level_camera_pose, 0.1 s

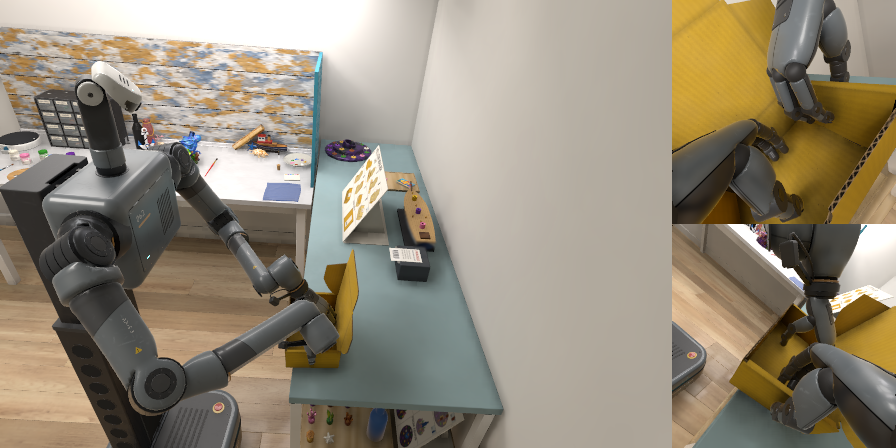R -3 932 713, 1 100 -5, -2 5 100, 24, tips 17 30 123, 26 70 125, 6 73 125, -15 71 121. L -1 959 831, 0 100 -1, -97 0 26, 59, tips 16 -10 123, 27 -85 125, 6 -85 124, -16 -87 121. Base. Camera 1838, 4 56 83, 100 -7 0
R499733428501600495498505600024t500500500i500500500m500500500r500500500 L500740458500600499403500526059t500500500i500500500m500500500r500500500 B500500500

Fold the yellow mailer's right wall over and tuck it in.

R500733428501600495498505600008t500503499i499494499m500498499 L500740458501600499403501526061t501501500i499501500m500499500
